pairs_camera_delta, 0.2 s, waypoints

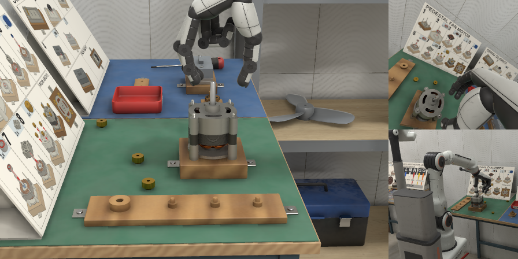R 44 -99 987, 0 92 38, -97 -9 21, 63, tips 22 23 177, 34 107 178, 9 107 178, -14 57 94, -30 56 84. Camera 450, 0 -92 -39

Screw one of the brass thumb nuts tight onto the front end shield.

position x=+7 y=-1 z=+27 rotation rx=+0.5 ry=+7.4 rz=+3.1 grip=-17 thumb thumb_x=+0 thumb_y=+9 thumb_z=+0 index index_x=+0 index_y=-11 index_z=+0 middle middle_x=+0 middle_y=-11 middle_z=+0 ring ring_x=+0 ring_y=+1 ring_z=-1 little little_x=+0 little_y=+0 little_z=+0
